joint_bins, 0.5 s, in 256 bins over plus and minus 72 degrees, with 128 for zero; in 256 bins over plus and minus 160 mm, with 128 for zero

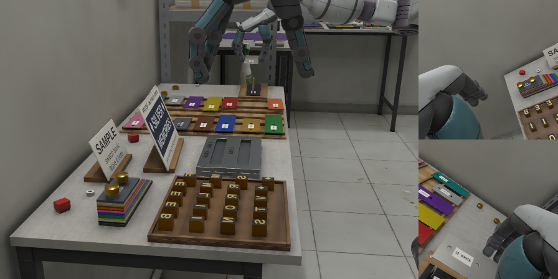R joints 25 70 9 111 63 -66 16, 647 -547 134, 3 -1 -100, 100 3 3, 45, tips 21 24 153, 30 89 155, 6 89 155. L joints 61 95 -23 127 72 -70 50, 580 468 291, 0 0 -100, -98 -20 0, 119, tips 22 14 152, 30 -130 154, 6 -130 154. Torso joints 440. Base. Camera 545 1114 415, 14 -93 -34, -99 -15 0

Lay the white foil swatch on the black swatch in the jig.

123 125 127 129 122 131 129 64 128 128 128 128 128 128 128 128 128 128 128 128 128 128 128 128 255 128 128 128 128 128 128 128 128 128 128 128 128 128
